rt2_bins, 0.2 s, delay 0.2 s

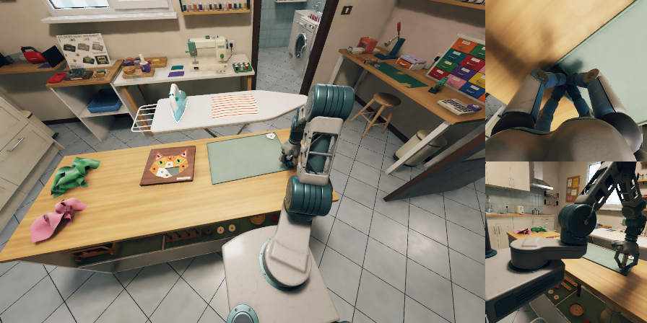R 520 -224 36, 0 0 -100, 99 15 0, 7, tips 0 -12 157, 13 0 157, 0 13 157, -13 0 157. Base. Camera 14 147 751, 61 -13 -78, -21 -98 0

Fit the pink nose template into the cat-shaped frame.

0 131 148 142 128 128 147 255 128 128 128 128 128 128 128 128 128 128 128 128 128 128 128
